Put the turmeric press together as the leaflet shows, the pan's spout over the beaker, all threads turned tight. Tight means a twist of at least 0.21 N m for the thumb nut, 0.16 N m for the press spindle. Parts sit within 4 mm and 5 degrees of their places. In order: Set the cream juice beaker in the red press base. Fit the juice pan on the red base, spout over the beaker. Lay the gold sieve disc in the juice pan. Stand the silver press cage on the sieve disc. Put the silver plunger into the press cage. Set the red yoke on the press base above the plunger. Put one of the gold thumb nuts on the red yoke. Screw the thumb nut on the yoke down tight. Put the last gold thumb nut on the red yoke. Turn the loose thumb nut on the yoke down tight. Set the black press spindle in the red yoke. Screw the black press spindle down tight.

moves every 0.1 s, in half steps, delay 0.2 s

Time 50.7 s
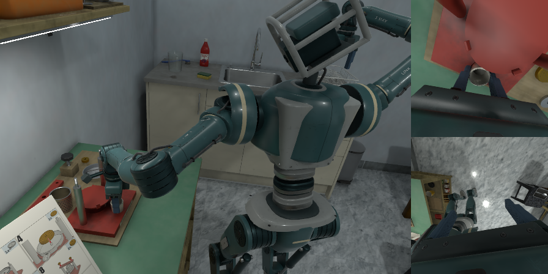C529 R636562519500600499597500524110e687526468 L437673423500600500485500599040e478592367

L500504500500500500516
hold
hold
hold
hold
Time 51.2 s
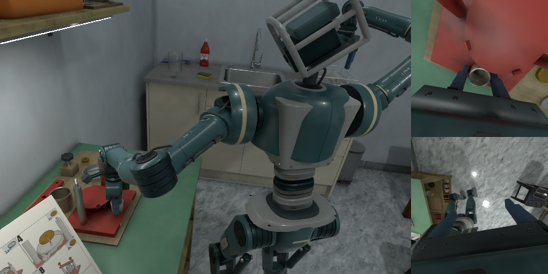C529 R636563519500600499597500524110e687526468 L437674423500600500485500599052e478592367

hold
L500494500
L500484500
L502462500
L500440502500496500540e510488492
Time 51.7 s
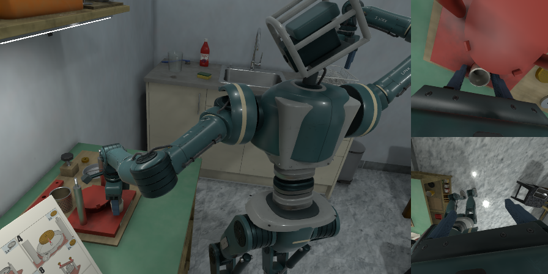C529 R636562519500600499597500524110e687526468 L437673423500600500485500599056e478591367

L500426508500484500540e508490494
L502422520500468500540e498494502
L505432544500448500540e478498516
L503446568500434500532e457504533
